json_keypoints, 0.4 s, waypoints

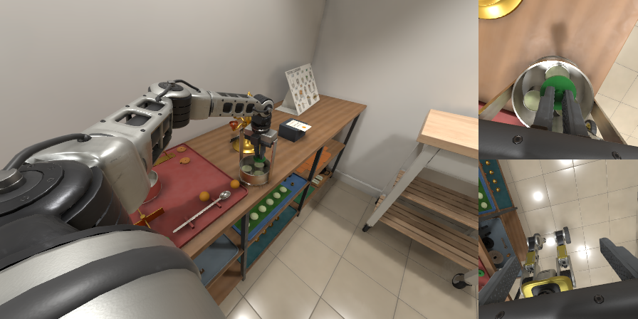R 370 -163 1253, 0 0 -100, 0 -100 0, 110. L 555 398 896, 8 1 -100, 16 -99 0, 12. Base. Head 45 38. Camera 102 61 1312, 56 56 -62, 71 -71 0
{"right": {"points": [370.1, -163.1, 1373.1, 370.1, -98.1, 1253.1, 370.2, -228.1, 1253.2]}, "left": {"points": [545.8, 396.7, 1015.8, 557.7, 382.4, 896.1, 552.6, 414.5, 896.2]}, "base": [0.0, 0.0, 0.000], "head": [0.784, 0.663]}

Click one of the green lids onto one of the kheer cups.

{"right": {"points": [369.5, -163.1, 1373.4, 369.5, -98.1, 1253.4, 369.6, -228.1, 1253.4]}, "left": {"points": [552.3, 398.8, 1011.6, 565.1, 387.0, 892.0, 560.8, 414.1, 892.0]}, "base": [-0.1, 0.0, 0.000], "head": [0.783, 0.663]}
